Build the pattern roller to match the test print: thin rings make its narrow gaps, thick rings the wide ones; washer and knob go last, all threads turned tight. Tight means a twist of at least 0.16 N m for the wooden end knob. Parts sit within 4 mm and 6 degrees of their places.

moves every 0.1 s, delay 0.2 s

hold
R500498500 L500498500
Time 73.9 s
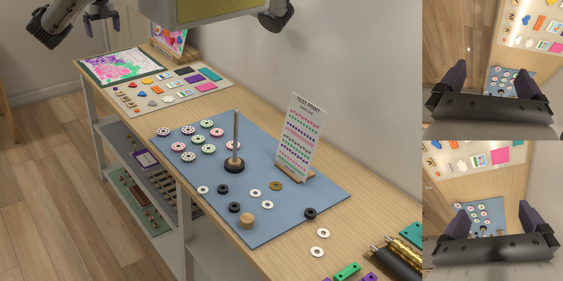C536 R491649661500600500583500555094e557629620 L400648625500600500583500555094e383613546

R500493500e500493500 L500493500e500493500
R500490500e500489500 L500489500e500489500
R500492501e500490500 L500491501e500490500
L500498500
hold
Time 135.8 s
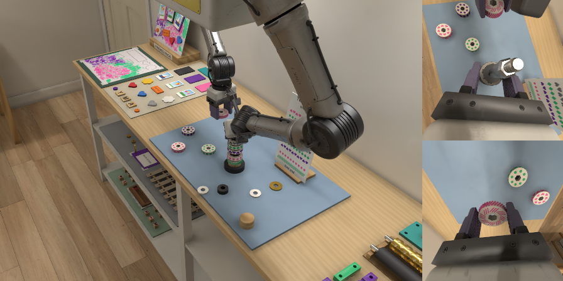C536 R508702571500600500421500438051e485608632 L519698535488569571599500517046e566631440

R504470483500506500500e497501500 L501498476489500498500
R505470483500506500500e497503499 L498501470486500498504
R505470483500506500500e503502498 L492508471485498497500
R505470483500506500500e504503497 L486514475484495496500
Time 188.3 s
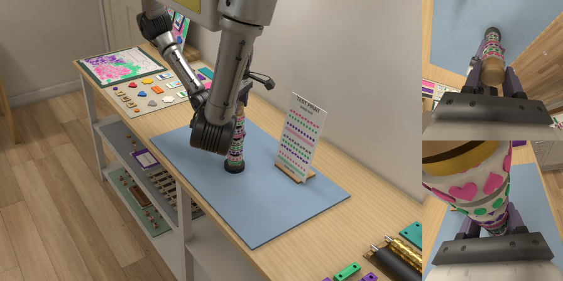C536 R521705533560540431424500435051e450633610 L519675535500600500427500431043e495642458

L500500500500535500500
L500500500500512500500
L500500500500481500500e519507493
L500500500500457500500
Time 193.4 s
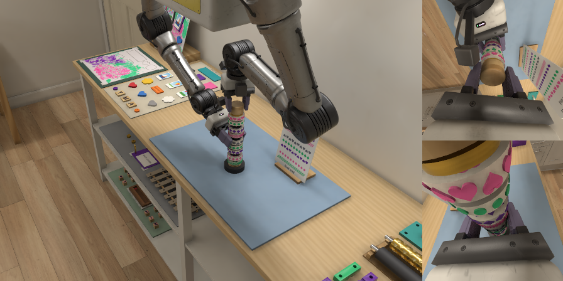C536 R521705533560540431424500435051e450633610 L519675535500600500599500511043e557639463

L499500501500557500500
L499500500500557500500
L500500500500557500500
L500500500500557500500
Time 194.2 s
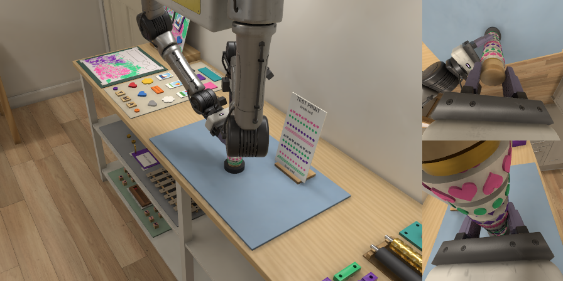C536 R521705533560540431424500435051e450633610 L519675535500600500492500400043e512645455

L500500500500557499500
L500500500500556499500
L500500500500553500510e461486513
L500500500500535500500
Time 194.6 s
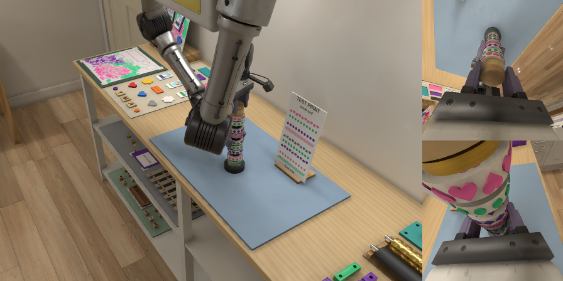C536 R521705533560540431424500435051e450633610 L519675535500600500420500439043e490640459

L500500500500512500500
L500500500500481500500e519508493
L500500500500457500500
L501500500500445500500
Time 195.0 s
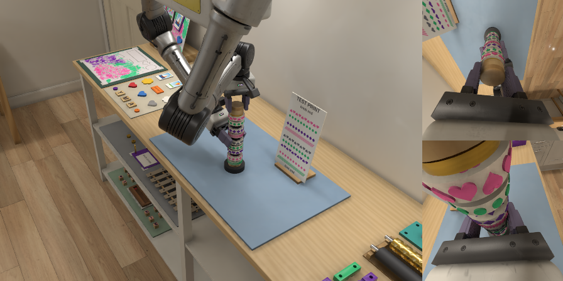C536 R521705533560540431424500435051e450633609 L519675535500600500404500473044e487639460

L500500500500442500500
L500500500500442500500e556510491
L500500500500443500500
L500500500500443501500
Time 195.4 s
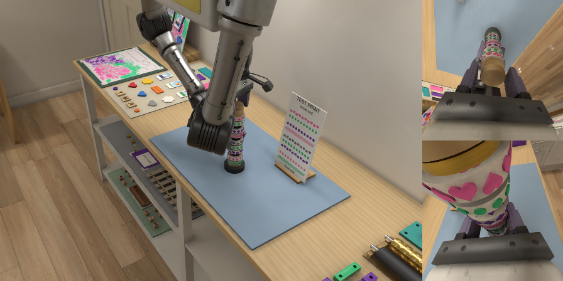C536 R521705533560540431424500435051e450633610 L519675535500600500442500418053e502643456

L500500500500443501500
L500500500500443500500
L500500500500443500500
L500500500500443500500
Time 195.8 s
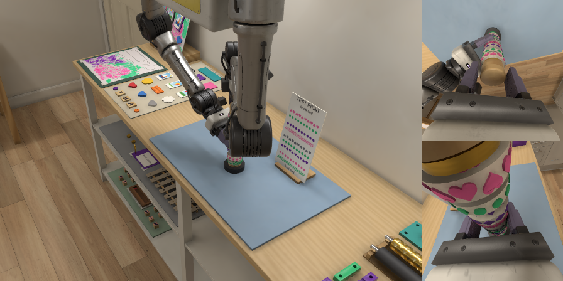C536 R521705533560540431424500435051e450633610 L519675535500600500522500402053e525645455

L500500501500444501500
L500500501499444501500
L501500500499444500500
L500500500500443500500
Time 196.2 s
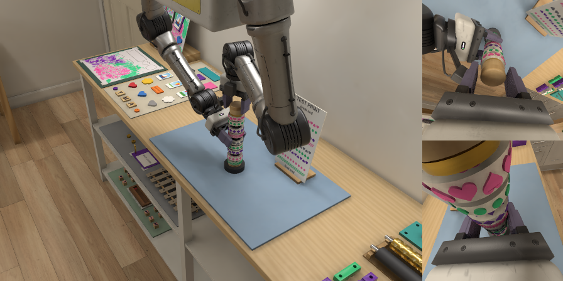C536 R521705533560540431424500435051e450633610 L519675535500600500591500459053e550641460

L500500500500443500500
L500499500500443501500
L500499500500444501500e531482520
L500500500500444500500
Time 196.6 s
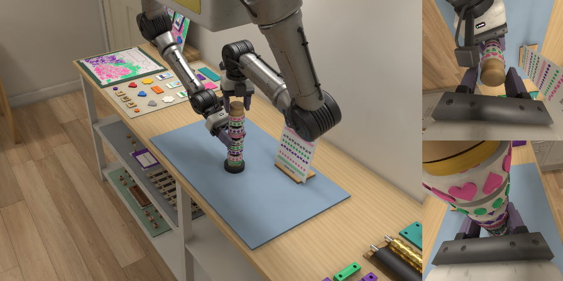C536 R521705533560540431424500435051e450633610 L519675535501600500592499540053e567634468

L499500500500443500500
L501500501500443500500
L500500500500443500500e523477526
L500500500500443500500
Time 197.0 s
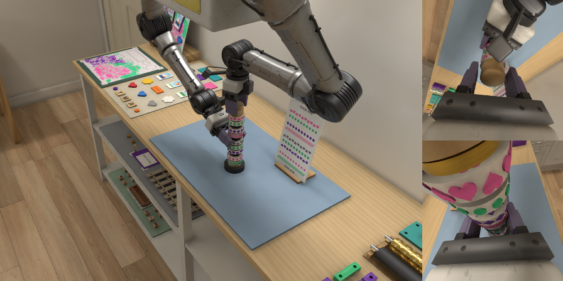C536 R521705533560540431424500435051e450633610 L519675535500600500532499595053e579625479

L500499500499443500500
L501499501499444500500e516474529
L500500500500447501483e511480522
L500500499500465501500
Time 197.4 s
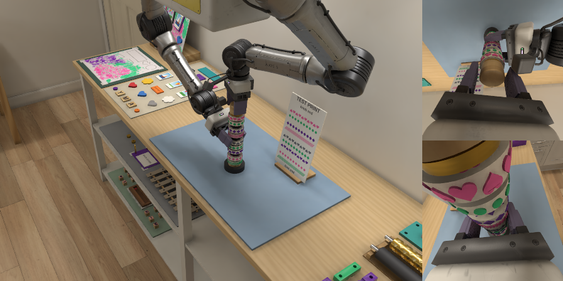C536 R521705533560540431424500435051e450633610 L519675535500600500461500592053e585617488

L500500500500484500500e502496504
hold
hold
hold
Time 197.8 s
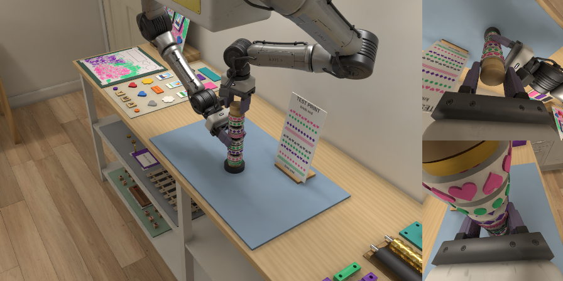C536 R521705533560540431424500435051e450633610 L519675535500600500420500560044e588611494

L500500500500500500492
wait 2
L499500500500522500500
L499500500500544500500
L499500500500554500500e484527470
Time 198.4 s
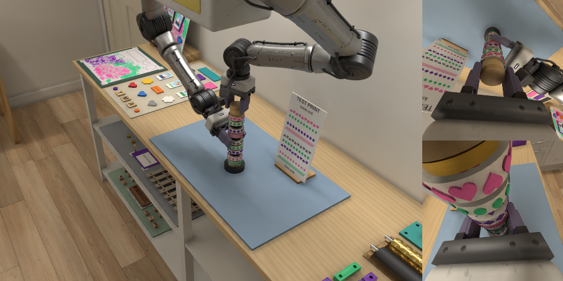C536 R521705533560540431424500435051e450633609 L519675535500600500421500561043e588612494

L500500500500554500500
L500500500500554500500
L500500500500554500500e477524473
L499500500500555500500
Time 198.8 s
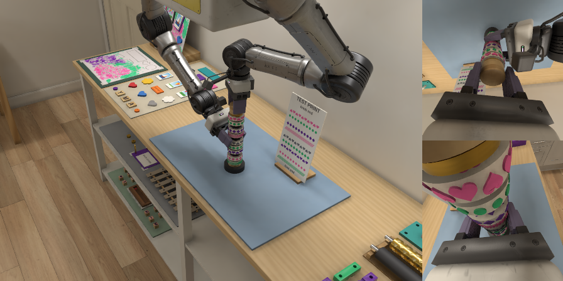C536 R521705533560540431424500435051e450633610 L519675535500600500495500600043e581623481

L499500500500555500500
L500500501500554500500
L500500501500554500500
L499500500500554500500e466519478
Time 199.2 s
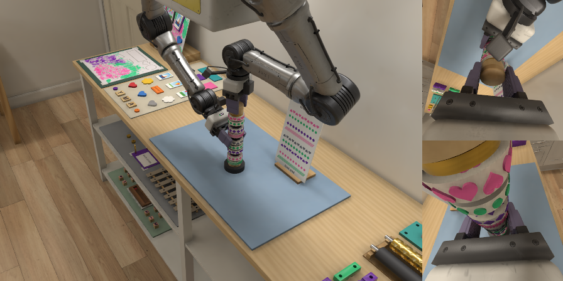C536 R521705533560540431424500435051e450633610 L519675535500600500560500580043e573631473

L499500500501554500500
L499500500501554500500
L500500501500554500500
L500500501500554500500
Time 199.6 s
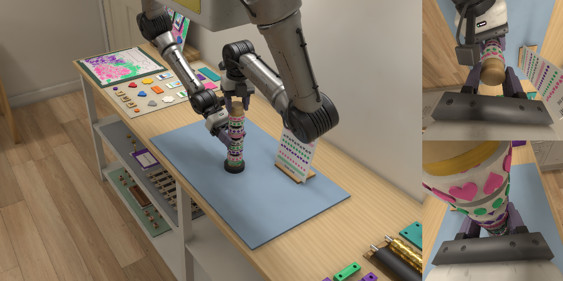C536 R521705533560540431424500435051e450633610 L519675534500600500599500514043e559638464

L500500501500554500500e456511487
L500500501500554500500
L499500500500554500500
L500500500501554500500
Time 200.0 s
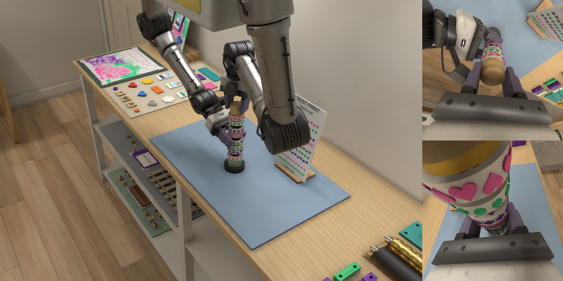C536 R521705533560540431424500435051e450633610 L519675535500600499579500439043e543643458

L500500500501554500500
L500500501500554500500
L500500500500552500500
L500500500500541499500
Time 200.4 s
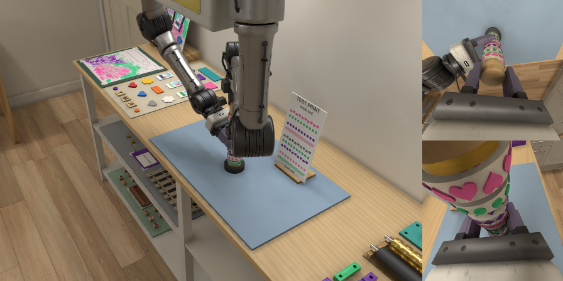C536 R521705533559540430424500435051e450633610 L519675535499600500514500401043e524645455

L500500500500528499500
L500500501500520500500
L500500500500519500500
L500500500500519500500
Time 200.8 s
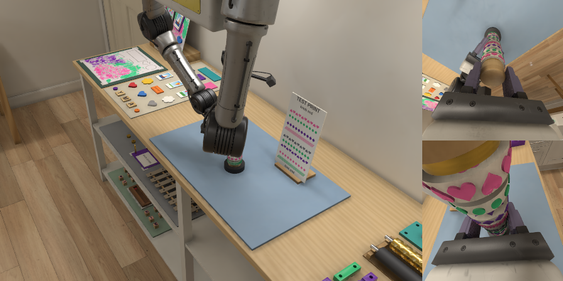C536 R520705533559540430423500436051e450633610 L519675535500600500460500408043e506644455

L500500500500518500500
L500500500500516500500
L500500500500513500500
L500500500500511500500
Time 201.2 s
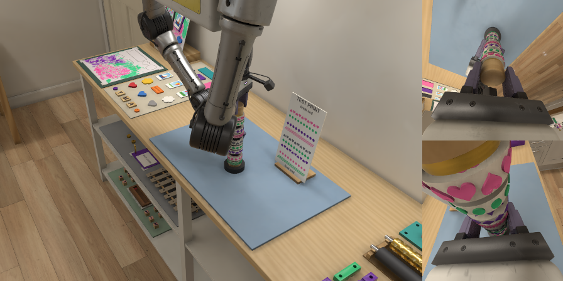C536 R520705533559540430423500436051e451633610 L519675535500600500440500420044e500643457

L501500500500511500500
L501500500500511500500
L500500500500510500500
L500500501500508500500
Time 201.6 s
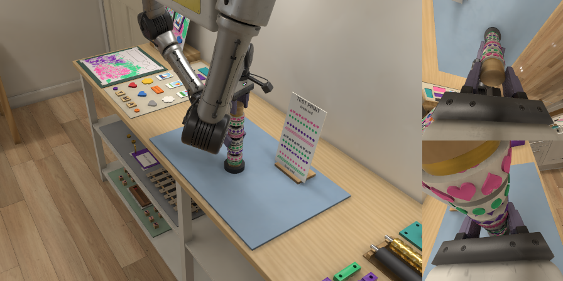C536 R520705533559540430423500436051e451633610 L519675534500600500430500429043e497642457

L500500500500506500500
L500500500500505499500
L500500500500505499500
L500500500500505500500
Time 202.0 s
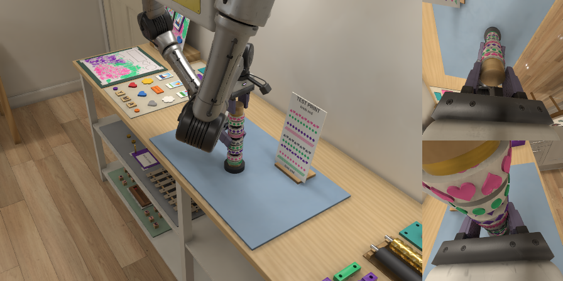C536 R520705533559540430424500436051e450633610 L519675535500600500422500437043e493641458

L501500500500504500500
L500500500500503500500
hold
hold
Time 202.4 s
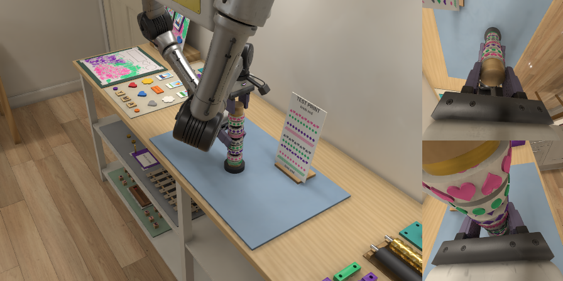C536 R521705533559540430424500436051e450633610 L519675535500600500420500440042e492641458

L500500500500493500500
L500500500500486500500
L500500500500486500500
R500501500500500501521 L500500500500490500520
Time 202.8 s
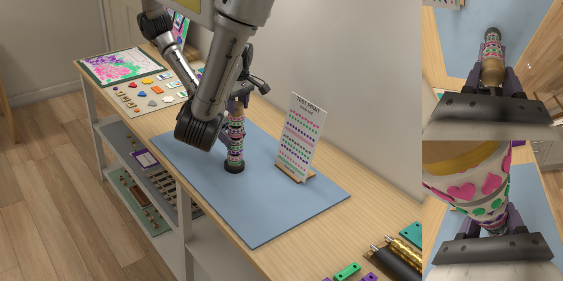C536 R521705533560540430424500435051e450633610 L519675535500600500423500436042e493641458

hold
hold
hold
hold
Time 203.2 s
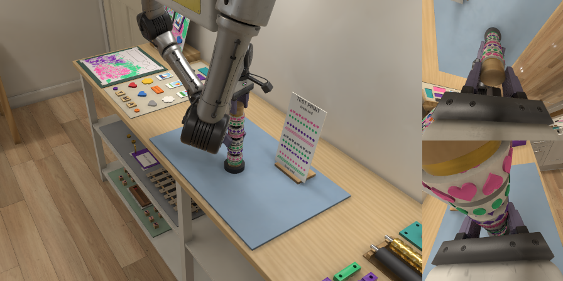C536 R521705533559540431424500435051e450633610 L519675535500600500431500428043e496642457

hold
hold
hold
R500499500 L500499500
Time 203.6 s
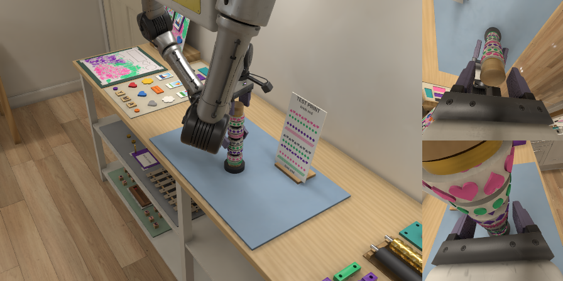C536 R521705533559541431424500435072e450633610 L519675535500600500431500427062e496642457

R497499504 L500492500
R492498509 L500484499500499500500
R487496515 L496477495500497500500e502501498
R483495519 L491475487500495500500
R479494524 L483483476500490500500
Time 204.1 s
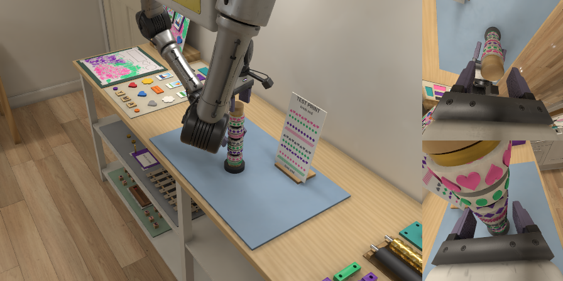C536 R519704536559541431424500435072e449632611 L519671534500600500432500427062e496642458

R476493527 L476494467499485501500
R475493528 L472499462499483500500
R476493528 L472500462500483500500
R479494525 L474501464500485500500e506488457
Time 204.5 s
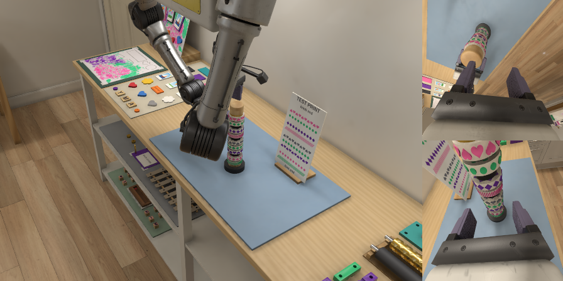C536 R509702546559541431424499435072e442626618 L511665523500600500445500416062e496641449

R483495520 L478501469500486500500
R488496515 L484500476500489500500
R491498510 L488500484500493501500
R496499506 L494500492
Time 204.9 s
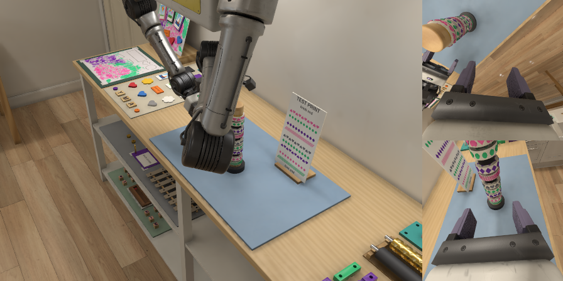C536 R501699556559541431424499435072e435618625 L500665508501600500466500406062e498635428

hold
hold
L500500501
hold
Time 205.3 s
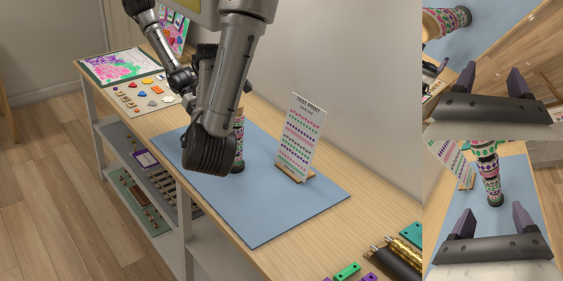C536 R500699558559541431424500435072e434617626 L499665506500600500468500405062e498634426

hold
hold
hold
hold
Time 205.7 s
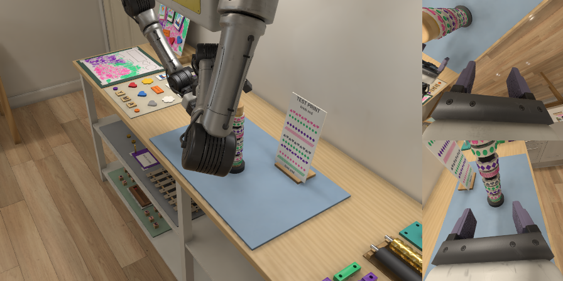C536 R500699558559541431424500435072e434617626 L499665506500600500468500405062e498634426

hold
hold
hold
hold
